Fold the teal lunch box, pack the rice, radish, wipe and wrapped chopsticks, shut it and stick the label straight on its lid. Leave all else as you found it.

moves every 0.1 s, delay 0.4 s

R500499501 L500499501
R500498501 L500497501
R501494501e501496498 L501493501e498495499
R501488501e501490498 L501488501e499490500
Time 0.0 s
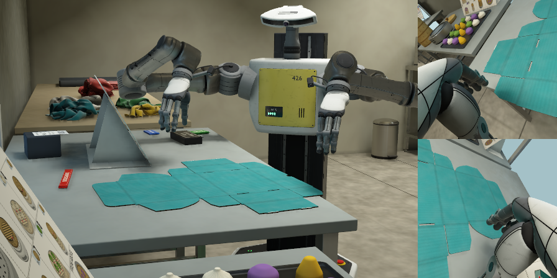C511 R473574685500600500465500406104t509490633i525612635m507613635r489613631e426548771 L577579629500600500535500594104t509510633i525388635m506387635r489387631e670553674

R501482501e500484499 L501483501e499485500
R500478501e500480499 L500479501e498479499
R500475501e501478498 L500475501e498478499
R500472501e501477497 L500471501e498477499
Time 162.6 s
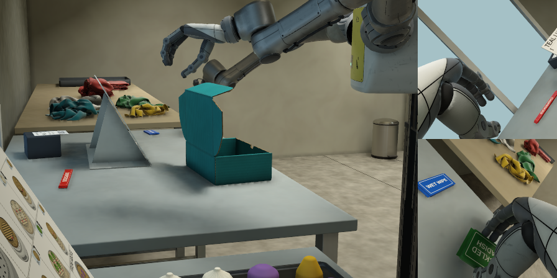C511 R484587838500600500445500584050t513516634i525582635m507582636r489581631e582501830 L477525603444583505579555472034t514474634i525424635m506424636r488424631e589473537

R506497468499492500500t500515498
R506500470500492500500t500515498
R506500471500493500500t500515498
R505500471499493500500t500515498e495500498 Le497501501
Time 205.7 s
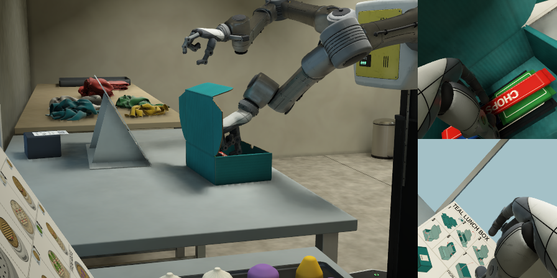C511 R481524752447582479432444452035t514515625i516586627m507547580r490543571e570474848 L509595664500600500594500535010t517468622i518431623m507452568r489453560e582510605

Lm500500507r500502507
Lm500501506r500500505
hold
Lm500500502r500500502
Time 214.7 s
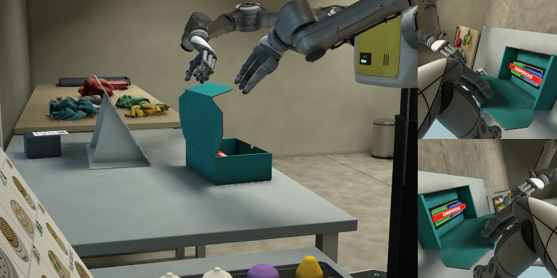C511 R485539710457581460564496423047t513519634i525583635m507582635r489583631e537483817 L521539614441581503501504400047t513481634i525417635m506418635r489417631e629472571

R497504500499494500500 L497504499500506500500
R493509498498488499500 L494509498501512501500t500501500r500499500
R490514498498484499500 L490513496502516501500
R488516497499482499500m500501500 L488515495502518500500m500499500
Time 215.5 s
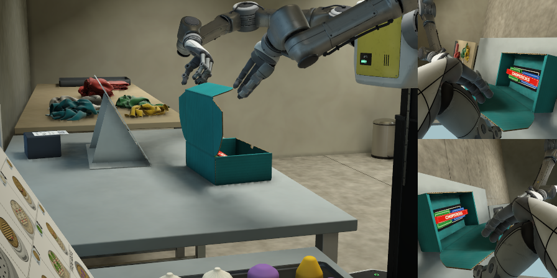C511 R482544709467580450578494438047t513519634i525583635m507583635r489583631e532490809 L518544613442580516481506402047t513481634i525417635m506418635r489416631e619480573

R490518492500486500500 L487518500501515500500
R493520487500490500500 L486520505501511500500
R497523483500494500500 L486522510500507501500
R499523482t500501500i500499500m500499500r500498500 L487524514t500499500i500501500m500501500r500501500
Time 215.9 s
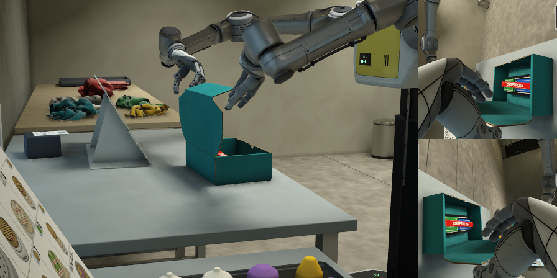C511 R477551707484579440592490462048t513518634i525583635m507583635r489584631e526499793 L512551611449579535454510412048t513481634i525417635m507417635r489416631e603491582

R501518485501501501500t500504500i500498500 L491520513499499500500t500496500i500502500
R502512490501504501500t500501500i500499500r500499500 L495513510498496500500t500499500i500501500
R504505495501507502500t500503500i500497500m500497500r500497500 L499506506498493501500t500498500i500503500m500503500r500503500
R505500499501509502500t500505500m500498500r500495500 L503500503498491502500t500495500i500503500m500501500r500506500
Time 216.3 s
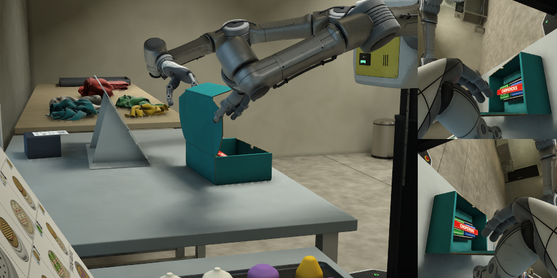C511 R474561701494578438596489476049t513518634i525583635m507583635r489584631e524508777 L506560614455578544441511420048t513481634i525417635m507417635r489416631e591504594

R505498501500510502500t501512498i500494499m500497499r500495500 L505498502498490502500t501488498i500506499m500503500
R505499501500511502500t501513498i500493499m500496499r500495500 L505498502499489501500t501487498i500507499m500503500r500502500
R506499501500511502500t501516496i499490498m500494499r500496500e503494521 L505499503499489501500t501484496i499510498m500506499r500503499
R508499501500512503500t500510498m500495500r500496500 L507499504499489502500t500489498m500506499
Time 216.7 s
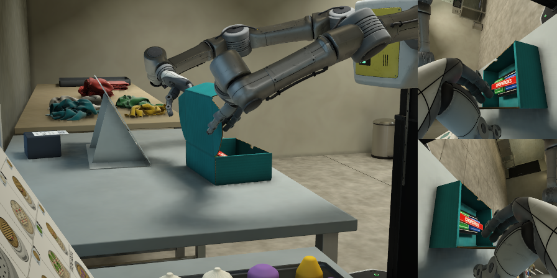C511 R474566697488579439595491469043t514521634i524580635m507581635r489581631e524508780 L503566618452578539447509416044t514479634i525419635m506419635r489418631e593503591

R511498502500513503500t500510498i500493499m500495500r500497499 L510498506498487503500t500490497i499507499m500505499
R515498502499514503500t500509497i500496499m500497499r500496499 L513498508498486503500t500492497m500503499
R516498501499515504500t500511497i500494499m500495499 L513498510499485503500t500490497i500506499m500505499
R516499500499516504500t500511497i500495499m500495499r500497499 L513498511499484503500t500490497
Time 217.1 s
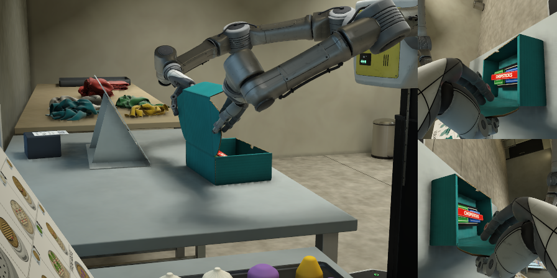C511 R475566697476579443588494454021t516535631i524571634m506576634r489577632e526505792 L504566618445578529461506408021t516464631i524429634m506424634r489423631e601498583

R517499498499516503500t500510498 L512499513499484503500t500490497i500504499m500504500
R518500496498516503500t500510497i500497500m500496500 L511499514499484503500t500490498i500503500m500504500
R517500494498516503500t500509497i500497500m500496500 L510499515499484503500t500491498m500504500r499502500
R516500493498516502500t499507498i500498500 L509500516499484504500t500491498i500502500m500504500
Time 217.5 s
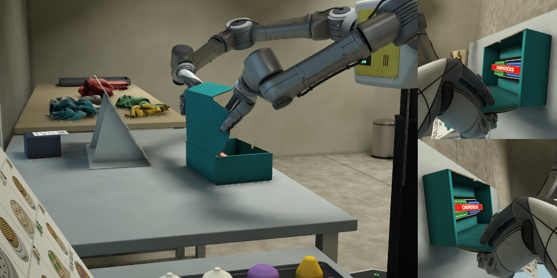C511 R480565698459577450576499435011t517540631i524564632m506570633r489576631e530502804 L508566621437577513482502402011t517460631i524436633m506429633r489423631e613494575

R515500491498516502500t499508497i500498499m500497499r500499500 L507500517500484504500t500490496i500503499m500505499
R514500490499515502500t499508497 L505501516500485503500t500490496i500504499r500501500
R513500490499513503500t500510497i499496500m500497500 L504501516500486503500t500490496i500505499r500501500
R512501490498512503500t499509497r500499500 L503501515500487503500t499491497
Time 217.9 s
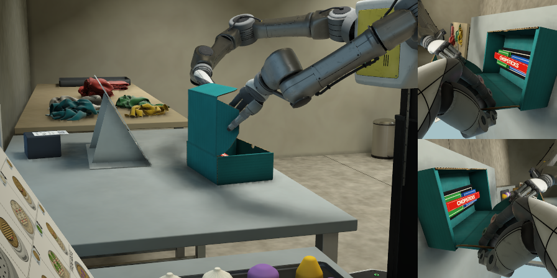C511 R486566697445574461558500418003t518544631i524560632m507567634r489574630e532497809 L512566626433574495506499400004t518456631i524439633m507433634r489425631e619492572

R510501491498511503500t499509497i499495499m500497500 L503501513500489503500t499490497r500501500
R508502492499510503500t500510497i500493498m500497500 L502502512499491503500t499490497i499505498m500502500r500501500
R507502493499509503500t500510496m500497499 L501502512499491504500t500490496i499506498e491511503
R506502493498508504500t500511496r500499500 L501502511499491504500t500490496i499507498m500502500r500501500e492515504
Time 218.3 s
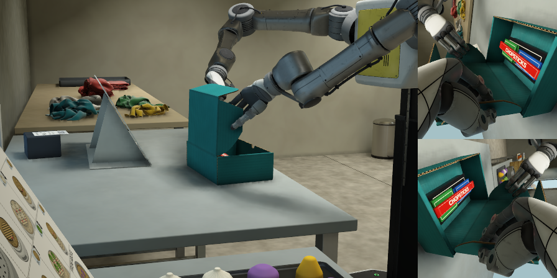C511 R491566693435571472539499408001t518545631i524560633m507564633r489573630e529486802 L513566631432571480529500404000t518455631i524440633m507436633r488426631e617491573

R507504494498507506500t500512496i499493497m500498499 L502504510499492505500t500489496m500502500e493517504
R508506496498505507500t500512496 L504506510498494507500t500489496r500501500e494520504
R509508500497503510500t500512496i498492497 L507508507497497510500t500489496i499508497e501527501
R510511502496500513500t500512495 L509511506496500512500t500488495m500502499r500501500
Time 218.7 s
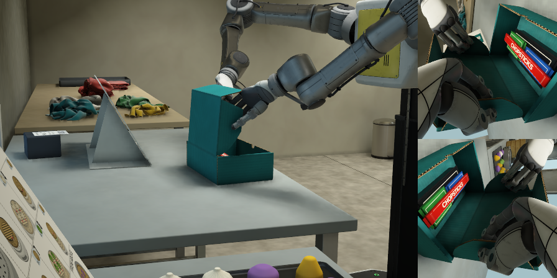C511 R494567690428567481524498403000t518545631i525559634m507561633r489572630e527482794 L514567635433567469543501410000t518454631i524439633m507438633r488427630e614494575

R510513503496499514500t500512495i499491497m500498500r500499500 L510513504495501513500t500488495
R508513504496499514500t500512495 L509514503494501514500t500488495m500501500r500501500
R507514504496499514500t500512495i499490496 L509515503494501514500t500488495
R507515503496499515500t500513495 L508516503494501514500t500488495
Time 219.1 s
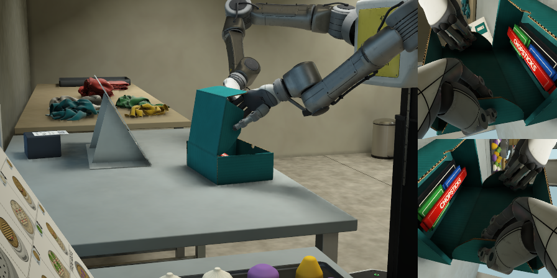C511 R497569690419557483518495402000t518545632i524560634m507561633r489572630e526489792 L516569638428557462549504413000t518454632i524440634m507439633r488428630e615504575

R506516502495499515500t500513495e501532493 L507516502494501514500t500488496r500501500e506531506
R505516502495500514500t500513495e501530491 L506516502495500514500t500488496i499509497
R505514502497500512500t500514495 L505515502495500512500t500488496
R505511502498500510500t500513495i499490496 L505513502496501510500t500487495m499502500r500501500
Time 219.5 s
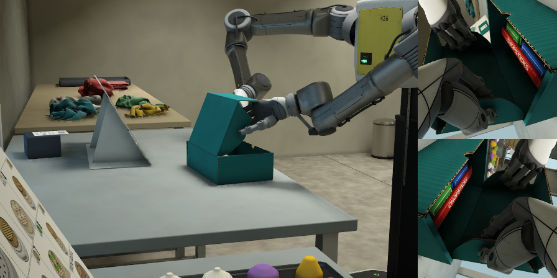C511 R500572691411540479520492402000t518545632i524560634m507560634r489571630e526498793 L519572639418541459548507412000t518454631i524440634m507439633r488429630e619516575

R503506501499500506500t500514495 L503508501497501506500t500486494i499510496
Rt500514495i498489496 Lt500486494m500503499
Rt500514494 Lt500486494r500501500
Rt500514494 Lt500486494
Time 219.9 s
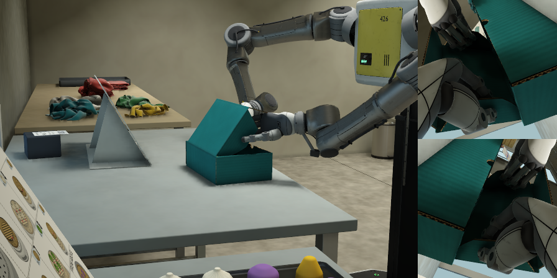C511 R502578692405518476522489403000t518545632i524560634m507560634r489571630e527513790 L522577640412518457545510412000t518454632i524440634m507439634r488430630e623529577

Rt499513495m499498500 Lt500483493i498512496m500503499r500501500
Rt499511496i499490496m500499501 Lt500480491i497513494m499504498r500502500
Rt499508497i500493497 Lt501480491i497514494
Rt500503499i500498499m500500499 Lt501479490r500502500
Rt500501500i499500500m500500499 Lt501479490r500502500
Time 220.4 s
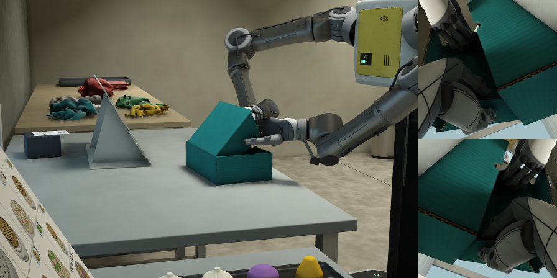C511 R503579692404515476522489403000t518545633i524559635m507560635r489571630e527514790 L522578640411514457545511411000t518454632i524441634m506440634r488433630e623531578

Rt500501500i499500500 Lt500479490
Rt500500499i500501500m500501500r500501500 Lt500479491r500502500
Ri500501500m500502500r500502500 Lt500480491
Rt500499499i500503500m500503500r500503500 Lt500479491r500502500
Rr500502500 Lt500480491
R502499501r500501500 Lt500479491r500502500
R511498503t500497500i500504500m500503500r500502500 Lt500480491m500504499
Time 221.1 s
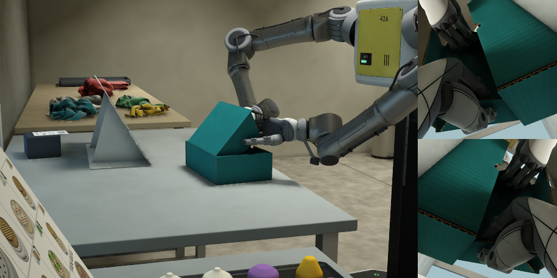C511 R503579692404515476522490403002t517542633i524560635m507561634r489571630e527514790 L522578640411514457545510411000t518454632i523440634m506440634r489435630e623530578

R521496505t499496500r500501500 Lt500480491r500502500
R532494509499500500500t499492501i501506501m500506501r500505501e502504506 Lt499480491
R537492512499500498500t499494501i501503501m500503501r500502501e503504507 Lt499480490r500502500
R530490515497500494500t499491501i501505501m500506501r500505501e504499515 Lt499480490
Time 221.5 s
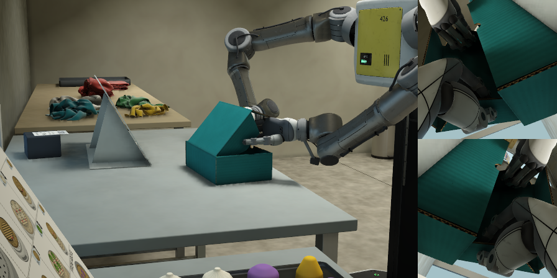C511 R503579693404515476522490403007t517540633i524563635m507564634r489574630e527514790 L522578640411514457545511411000t518454632i523440634m506440634r489437630e623530578

R517488518495500489500t499496500i500502500m500503500r500501500e504489522 Lt499480490r500502499
R507487521494500485500t499497500i500505500m500504500r500503500e505479528 Lt499480491
R502487522494500483500t500501500i500502500m500501500 Lt499480491
R500486523494500483500t500498500i500504500m500503500r499504500 Lt499479491i499515494r500501500
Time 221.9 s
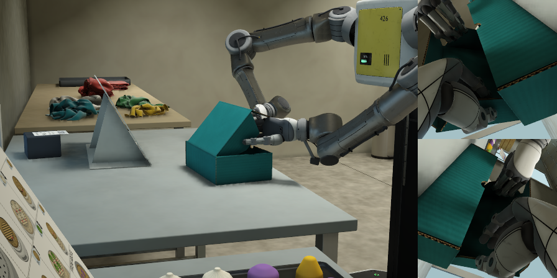C511 R517576697405518476522488403021t515531634i525569636m507569635r489577631e529515795 L522578640411514457545511411000t518454632i523440634m506440634r489439631e623530578

R499486523493500483500t500499500i500502500 L501502501t499479490
R499486522493500482500t499497500i500503500m500504500r499505500 Lt499479490
R499486522493500482500m500502500r500502500e516471531 Lt499479490
R499486520493500483500t500497500i500503500m500503500r500502500 Lt499479490
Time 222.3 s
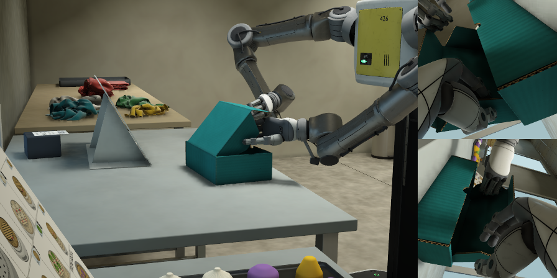C511 R520572706411537474518475405029t515528634i525573636m507573635r489581631e532505809 L522578640411514457545510411000t518454632i523440634m506440634r489440630e623530578

R499486517494501483500i500501500m500501500r500499500 Lt498479490
R498485507496505484500t499497500i500503500m500503500r500501500 Lt498479490i497514493
R497483497497508484500t500498500i500502500m500502500r501500500 Lt498479490
R496483491498510485500t499496500i500504500m500504500r500503500 Lt498479490
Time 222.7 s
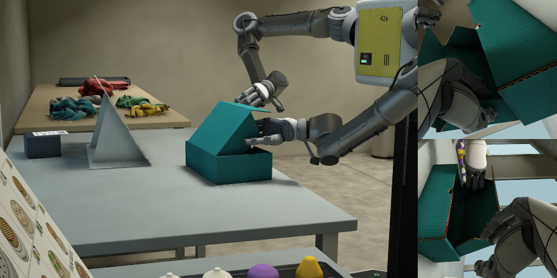C511 R520566715423556469509461408035t514525634i525576636m507577635r488585631e540493823 L522578640411514457545511411000t518454632i525441635m506440634r489440630e623530578

R497482489498511486500t500499500i500501500m500501500r501500500e493485488 Lt498479490
R497482488498512486500t499496500i500504500m500504500r500503500 Lt498479490i497515493
R497482488499512485500t500499500i500501500m500501500r500501500 Lt498479490
R497482488499512485500t499495500i500504500m500504500r500504500 Lt498479490
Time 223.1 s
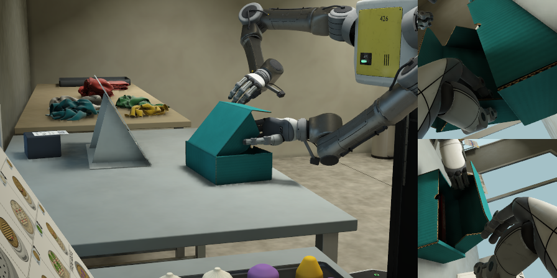C511 R520561717437572471491456411041t514522634i525579636m507579635r489585631e542487826 L522578640411514457545510411000t518454632i525441634m506440634r489440630e623530578

R497482489499512486500t500499500i500501500m500501500r499500500 Lt498479490
R497482489499511486500t499496500i500504500m500504500r500503500 Lt498479490r500500501
R496482488499511486500t500499500i500501500m500501500r499500500 Lt498479490
R496483488499512486500t499496500i500504500m500504500r500504500e495476480 Lt498479490
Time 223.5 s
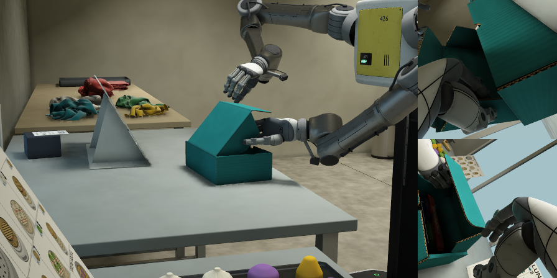C511 R518554712451585479465459416047t513519634i525583636m507583635r489588631e539479820 L522578640411514457545510411000t518454632i523441634m506440634r489440630e623531578

R496484486499512486500t500499500i500501500m500501500r500501500e495475477 Lt497479490r500504498
R497490479501512487500t499496500i500504500m500504500r501504500 Lt497479490
R498495472504512487500t500499500i500501500m500501500r501500500 Lt497479490
R498500467506512487500t499496500i500504500m500504500r500503500 Lt497479490r500502499
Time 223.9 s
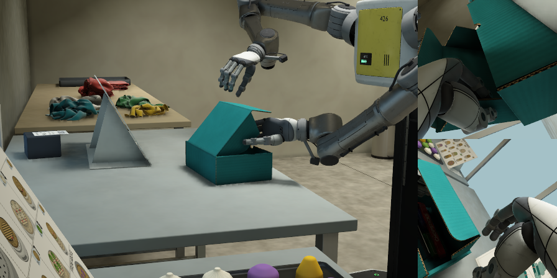C511 R517548708466593484446467423053t513516634i525586636m507586635r488590631e538472815 L522578640411514457545510411000t518454632i523441634m506440634r489439631e623531578

R499502464507512488500t500499500i500501500m500501500r499500500 Lt497484493i499512495m500503499r500501500
R499503463507512488500t499495500i500505500m500504500r500504500e493480438 Lt499494498i500504499m500501500
R499503463506512488500t500498500i500502500m500501500r500501500e498480439 Lt500501500i500499500m500499500r500500499
R499503463506512488500t499496500i500504500m500505500r500504500e500487441 Lr500499500
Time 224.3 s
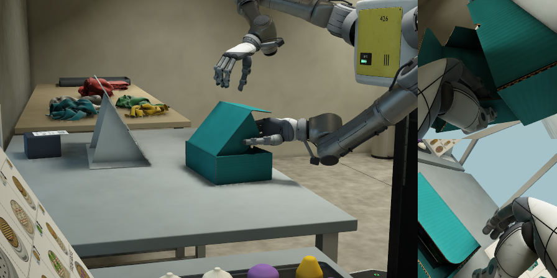C511 R516544697487599492425484436059t512513634i525589636m507589635r489592631e533460796 L522578640411514457545510411000t518454632i523441634m506440634r488440631e623531578

R499504464507512488500t500498500i500502500m500502500r500501500e502493444 Lt500499500i500501500m500501500r500501500
R499505467506511488500t499495500i500504500m500505500r500504500e503498449 L503500502i499500500m500500499r500500501
R500506471505510490500r500502500 L508498505t500499499i500498500m500498500r500498500
R501510481503506494500r500501500 L521496511t499504499i500494500m500494500r500492500
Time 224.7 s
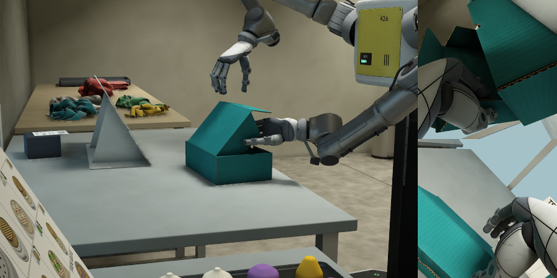C511 R516546681506600502413506450066t512509634i525593636m507592635r489595631e531452770 L522579640411514457545510411001t517457633i523440634m506439635r488440631e623531578

R501516491502503497500 L533494516t500502499i501497500m500498500r500496499e510504497
R501519498 L537491512t499506500i501495500m500496500r500496500e514501495
R501520501i500501500r500498500 L536490502t499508501i501493501m500494501r500495500e519496491
R501517502499500502500t500502500i500499500m499499500r500496500 L533491486t498508502i501493501m500493501r500494500e526488486
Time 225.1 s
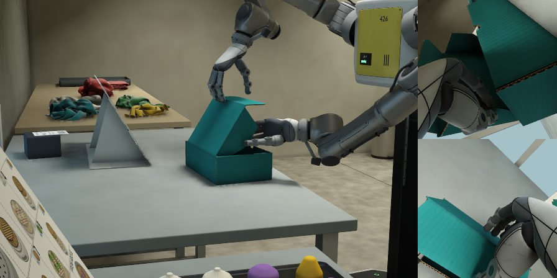C511 R516549667524597509410526466076t511505634i525597636m507597635r489598631e532453752 L524579641411515457545510411003t517458633i523439634m506438634r488438631e625531577

R501513502498500504500t500507500i500496500m499497500r500495500 L529490473t499506502e531479482
R502508502497500506500t500507500 L528489468t499503501e533474482
R503505502497500506500t500507500m500497500r500497500 L526489468e534473484
R502504503497500506500t500506500i500496500m501496500r500496500 L521491473e528477489
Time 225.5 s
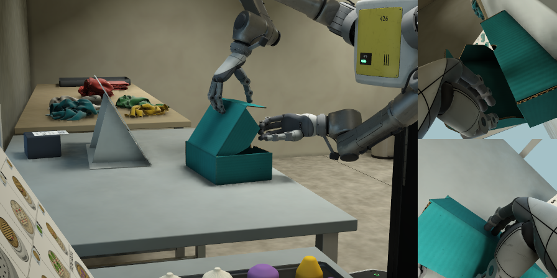C511 R516556666526596510409527468077t511504634i525597636m507598635r489598631e531457749 L539576644411515457544510411015t516464633i524433635m506433635r488432631e630531575

R502504502497500507500t499505500i500496500m501496500 L515493481t500501500e518482493
R501504502497500507500t499505500i500495500m500495500r500497500 L507496490
R501503502498500507500t499505500i500495500m500496500r500497500 L502498497
R501503502498500507500t499506499m500496500r500497500
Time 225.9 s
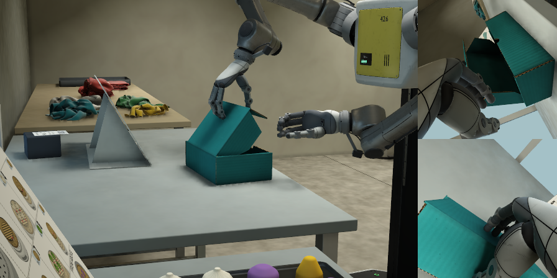C511 R516560666517598506407518467070t512509634i525594636m506595635r489592631e530460749 L552571630411515457544510411025t515470634i524429635m506429635r488428631e648518566

R501503502497500508500t499506499i500496500r500497500e498507498
R501504502497500508500t498506499i500496500m500496500r500497500
R502504502497500508500t498506500i500495500m500496500r500496500
R502505502497500508500t498506500m500496500r500496500
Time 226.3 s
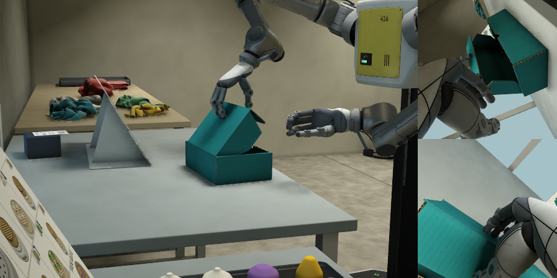C511 R516562666506600503406506466063t512511634i525590635m507591635r489588631e529462750 L555570625411515457544510411025t515470634i524429635m506429635r488428631e651515565

R502505502496500508500t498507500i500496500m500496500r500499500
R503506502496500508500t497507500i500496500m500496500r500499500e498512495
R505507502496500509500t497507499i500496500r500499500
R507510503496500510500t497506499i500496500m500496500
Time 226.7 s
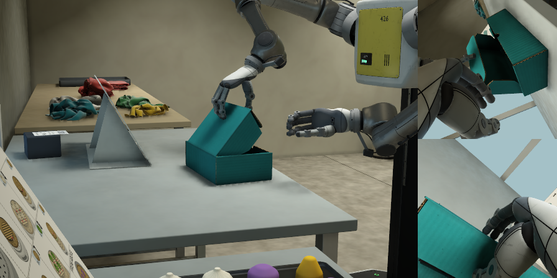C511 R516563666494600498406493466056t513515634i525587636m507588635r489585631e528466749 L555570625411515457545510411025t515470634i524429635m506429635r488428631e651515565

R508513504496500511500t496506499i500496500m500496500
R509515504496500511500t496506499i500496499r500499500
R510516504496500510500t496506499e497531492
R509515504497500508500t496506499r500499500e496536498
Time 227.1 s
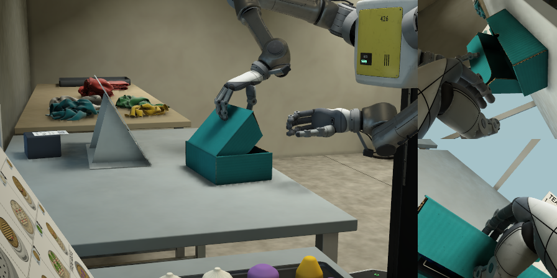C511 R516565666482598493408481467050t513518634i525584636m507585635r489583631e527469748 L555570626411515457545510411025t515470634i524429635m506429635r488428631e651515565

R508515504497500507500t496506499i500498500r500499500e496538502
R507514504497500506500t496506499e498531500
R506513503498500505500t496506499r500499500
R505511503499500504500t496505499r500499500
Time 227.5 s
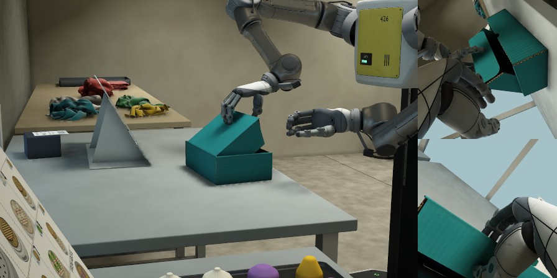C511 R520571667465593487412463469047t513519634i525582635m507583635r489582631e526483744 L555570625411515457545510411025t515470634i524429635m506429635r488428631e651515565

R504509503t496505499
R502505503t496505499m500496499r500499500
Rt496505499r500499500
Rt496505499m500496499
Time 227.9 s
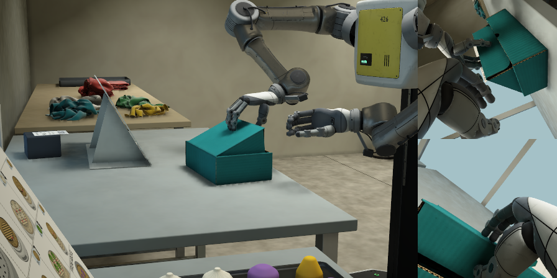C511 R522577668457589484416454470047t513519634i525582635m507583635r489581631e525493743 L555570625411515457545510411025t515470634i524429635m506429635r488428631e651515565

Rt496505499r500499500
Rt496505499
Rt496505499r500499500
Rt496505499 L500499502
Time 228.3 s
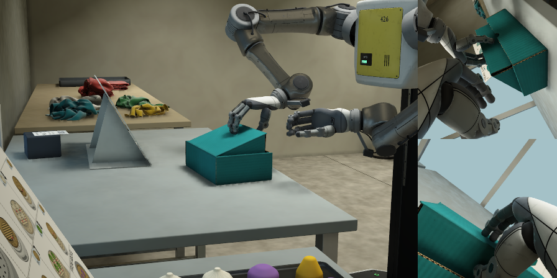C511 R523578668456589484417453470047t514520634i525582635m507584635r489580631e525495743 L555570625411515457545510411025t515470634i524429635m506429635r488428631e651515565

Rt496505499
Rt496505499r500499500
Rt496505499
Rt496505499
Rt496505499
R501500503500500499500t496505499
R501501504501500497500t496505499
R501501506501500496500t498502500i500499500m500498500
R501499507501500496500t500499500i499500500m499500500r500501500
R501500508502500495500i500501500m500501500
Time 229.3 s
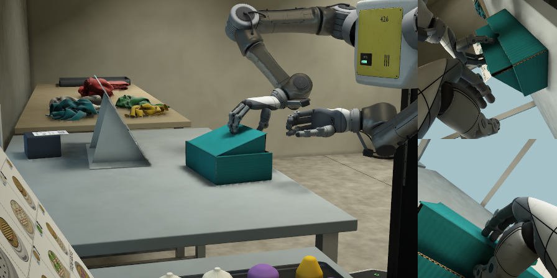C511 R523578668456589484417454470047t514520634i525582635m507584635r489580632e525495743 L555570626411515457545510411025t515470634i524429635m506429635r488428631e650516565

R501500507502501495500
R502500506502500496500e499494504
R502501506502500496500t500499500r500501500e499493503
R503503506501500496500t499496500i500503500m500502500r500504500
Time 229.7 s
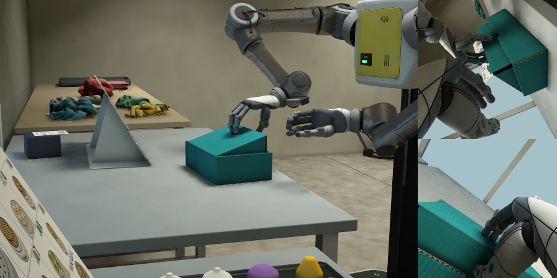C511 R524579670461591485414459469049t513518634i525583635m507585635r489580632e525493746 L555570626411515457545510411025t515470634i524429635m506429635r488428631e650516565

R505506505501500497500t499492500i499508500m499506500r500510500
R505508504501500497500t499497500i499504500m499502500r500505500
R505509503t499496500i499505500m499503500r500507500
R505510503500501498500i500502500m499501500r500503500
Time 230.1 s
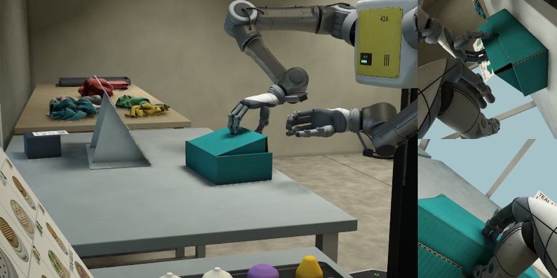C511 R524579672467594488412465468051t513518634i525585635m508587635r489582632e524491748 L555570626411515457545510411025t515470634i524429635m506429635r488428631e650515565

R506511503t499494500i500504500m499504499r500506500
R507512503t499497500i500501500m499500500r500503500
R508513504t499495500i500503500m499502500r500505500e500521504
R506510504i500502500m499500500e500522507
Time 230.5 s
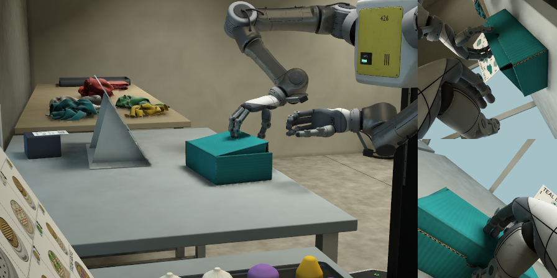C511 R526583674470595489411468468064t512512634i524592635m507594635r489590632e524494748 L555570626411515457545510411025t515470634i524429635m506429635r488428631e650515565

Ri500503500e500512505
R501495501i500501500m500497500
R500485501
R500478501m500498500
